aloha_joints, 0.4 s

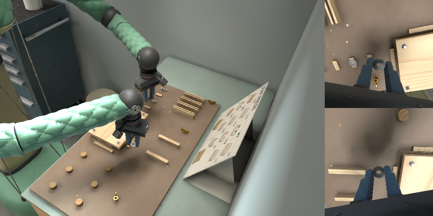R joints 50 15 -68 81 50 -91 133, 784 61 102, 1 0 -100, -96 -27 -1, 22. L joints 25 40 -37 103 46 -98 13, 702 299 118, 0 0 -100, -40 -92 0, 23. Torso joints 933. Base. Camera 1178 -440 888, -35 64 -69, 86 51 3
[0.433, 0.696, -0.642, 1.801, 0.805, -1.714, 0.227, 0.21, 0.865, 0.263, -1.193, 1.418, 0.865, -1.588, 2.314, 0.20, 0.933, 0.000, 0.000, 0.000]

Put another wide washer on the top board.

[0.499, 0.635, -0.715, 1.793, 0.792, -1.738, 0.127, 0.16, 0.818, 0.348, -1.238, 1.672, 0.873, -1.654, 2.309, 0.15, 0.933, 0.000, 0.000, 0.000]
